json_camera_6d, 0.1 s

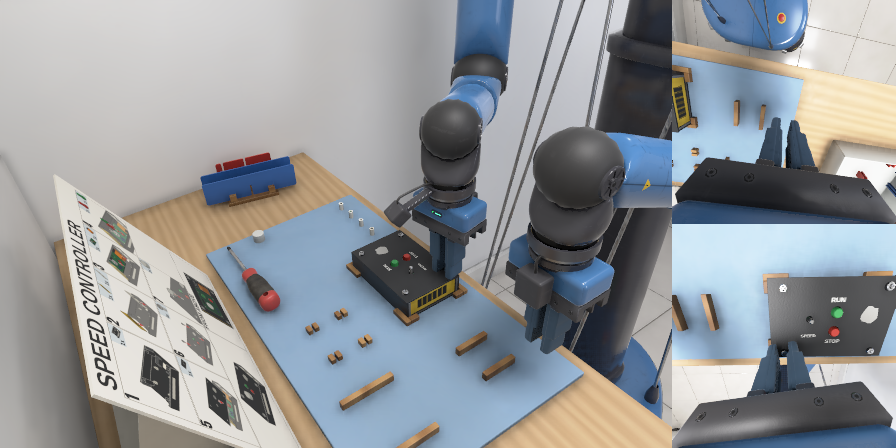R 168 62 766, 11 81 58, -65 -38 66, 15. L 245 130 594, 10 81 57, 51 45 -73, 12. Camera 566, -10 -81 -57
{"right": {"position": [0.168, 0.062, 0.766], "rotation": [-0.755, 0.442, -0.485, -0.648, -0.383, 0.659], "gripper": 0.015}, "left": {"position": [0.245, 0.130, 0.594], "rotation": [0.853, -0.369, 0.370, 0.512, 0.450, -0.732], "gripper": 0.012}}

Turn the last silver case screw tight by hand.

{"right": {"position": [0.168, 0.061, 0.766], "rotation": [-0.756, 0.441, -0.484, -0.646, -0.384, 0.660], "gripper": 0.006}, "left": {"position": [0.245, 0.130, 0.594], "rotation": [0.853, -0.369, 0.370, 0.512, 0.450, -0.732], "gripper": 0.012}}
